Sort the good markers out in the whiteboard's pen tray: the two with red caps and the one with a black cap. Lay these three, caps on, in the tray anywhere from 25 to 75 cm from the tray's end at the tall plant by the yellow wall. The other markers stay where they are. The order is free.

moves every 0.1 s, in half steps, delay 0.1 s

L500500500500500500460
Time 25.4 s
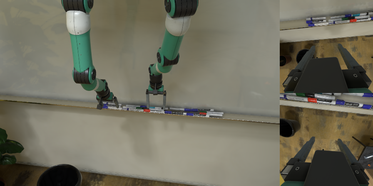C534 R513758596500600500598500481080e525654554 L447757602509588547598500482080e434660531

R503506488 L500498496498492496460
R508516469 L497496488491482493460
R514526443 L497492478485468487460
R517532425 L494488470481456481460
R522534410 L494484466479448479470
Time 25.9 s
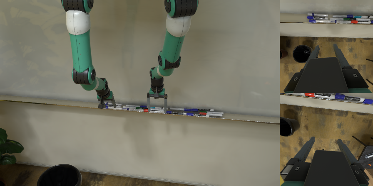C534 R514761591500600500598500481080e526656550 L447756601508589544600495492049e433659529

R524532406 L493480462477444480500
R524524412 L494480464479448483500
R521518422 L494480468481454487500
R518512439 L494484474485464491500
R513508455 L497488482489472493500
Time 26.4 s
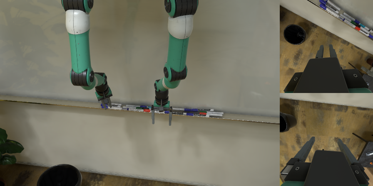C534 R520767570500600500598500482080e532660532 L445752592506595530591483537019e433658524

R508504473 L499494488494484496500
hold
L500500498
L500500500500500500500
hold
L500500500
B502497500
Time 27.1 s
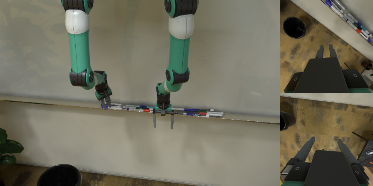C534 R521768565500600500598500481080e533661527 L445751590505596527587482547019e432658523

B508488500
L502500502 B517476500
B525465500
B531457500
B535452499
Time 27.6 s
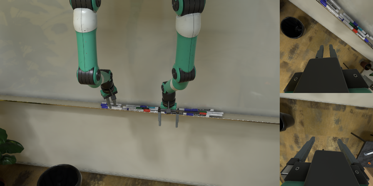C534 R528768568500600500598500481080e543661531 L452751593505596527587482547019e442658527

B537449499
B536450500
B532454500
B527462500
B521471500
